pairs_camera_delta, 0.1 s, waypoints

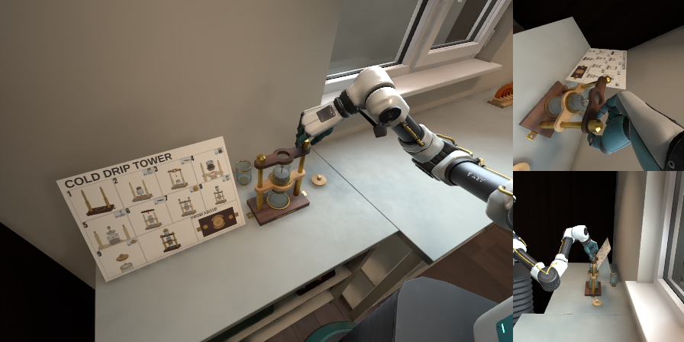R 148 -82 678, -16 39 90, -94 23 -27, 20, tips 15 23 124, 15 71 125, 7 45 68, -10 41 60, -22 40 55. Base. Camera 662, 1 -72 -69

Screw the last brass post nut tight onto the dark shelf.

position x=+0 y=+0 z=+0 rotation rx=-1.2 ry=+0.1 rz=-0.2 grip=+1 thumb thumb_x=+0 thumb_y=-1 thumb_z=+0 index index_x=+0 index_y=+0 index_z=+0 middle middle_x=-1 middle_y=+0 middle_z=+4 ring ring_x=+0 ring_y=+0 ring_z=+4 little little_x=+1 little_y=-1 little_z=+2 | base forward=+1 left=+0 turn_left=-0.1
